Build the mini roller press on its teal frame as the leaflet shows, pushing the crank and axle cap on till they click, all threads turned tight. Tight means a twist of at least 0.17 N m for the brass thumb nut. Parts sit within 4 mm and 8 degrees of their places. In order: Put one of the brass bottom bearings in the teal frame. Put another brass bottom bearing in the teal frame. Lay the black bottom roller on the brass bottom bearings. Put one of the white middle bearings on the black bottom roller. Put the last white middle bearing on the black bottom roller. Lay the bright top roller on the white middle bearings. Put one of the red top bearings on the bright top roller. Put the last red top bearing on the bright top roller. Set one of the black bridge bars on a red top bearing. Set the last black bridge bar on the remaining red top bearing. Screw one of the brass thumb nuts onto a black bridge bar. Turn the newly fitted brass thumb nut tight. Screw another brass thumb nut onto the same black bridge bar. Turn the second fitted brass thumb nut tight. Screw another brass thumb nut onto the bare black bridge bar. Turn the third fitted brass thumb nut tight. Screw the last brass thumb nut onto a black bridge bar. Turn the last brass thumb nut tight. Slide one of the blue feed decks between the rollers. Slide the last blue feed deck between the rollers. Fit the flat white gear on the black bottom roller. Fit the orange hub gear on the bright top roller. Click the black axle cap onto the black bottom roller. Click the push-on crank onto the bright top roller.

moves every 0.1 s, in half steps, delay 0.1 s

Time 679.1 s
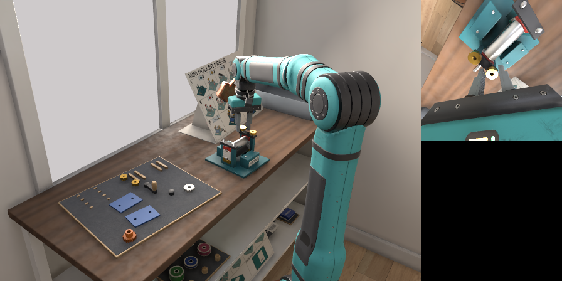C529 R530662562500600500408500461030

R501498498499360502500
R502496497499360502500
R501496498499360502500
R501496498499360502500
R501498498500360500500
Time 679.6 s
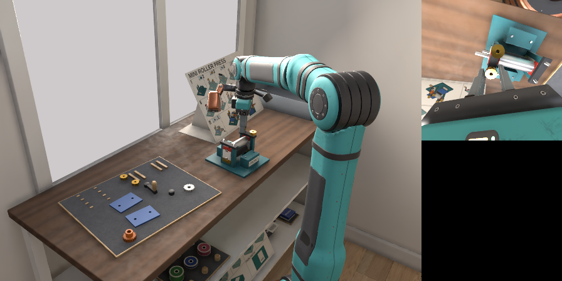C529 R530662562500600500488500401030

R501498498500360500500
R499498497500362500500
R501498498499362502500
R501498498499368502500
R502498497500406500500
